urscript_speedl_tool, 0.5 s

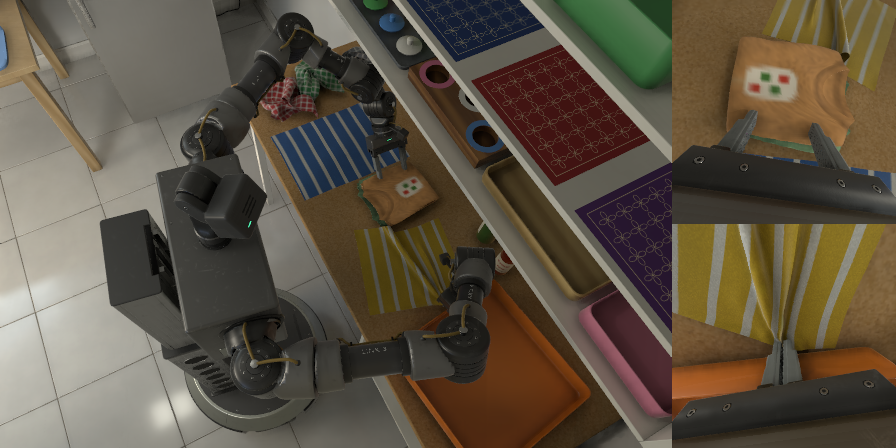R 347 1317 407, -1 100 0, 76 0 65, 2. L 201 1282 808, 24 81 -54, -91 0 -41, 72. Base. Camera 2175, 2 90 44, 100 -2 0

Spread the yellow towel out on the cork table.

speedl(in_tool([0.002, 0.000, 0.009, 0.00, 0.00, 0.00]), a=5) # right
rq_move(225) # right
speedl(in_tool([0.000, 0.000, 0.000, 0.00, 0.00, 0.00]), a=5) # left
rq_move(87) # left
set_base([0.000, 0.000, 0.000])
